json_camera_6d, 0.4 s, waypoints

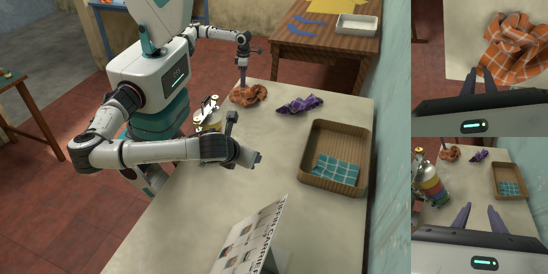R 133 55 870, 45 12 89, 82 34 -46, 50. L 207 -294 1578, 7 76 64, -17 64 -75, 21. Base. Camera 855, -6 -75 -66
{"right": {"position": [0.133, 0.055, 0.870], "rotation": [0.355, -0.933, -0.049, 0.822, 0.337, -0.459], "gripper": 0.050}, "left": {"position": [0.207, -0.294, 1.578], "rotation": [0.984, 0.057, -0.168, -0.165, 0.644, -0.747], "gripper": 0.021}, "base": [0.000, 0.000, 0.000]}

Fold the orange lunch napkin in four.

{"right": {"position": [0.133, 0.055, 0.870], "rotation": [0.355, -0.933, -0.049, 0.822, 0.337, -0.459], "gripper": 0.050}, "left": {"position": [0.206, -0.289, 1.576], "rotation": [0.984, 0.058, -0.167, -0.165, 0.640, -0.751], "gripper": 0.015}, "base": [0.000, 0.000, 0.000]}
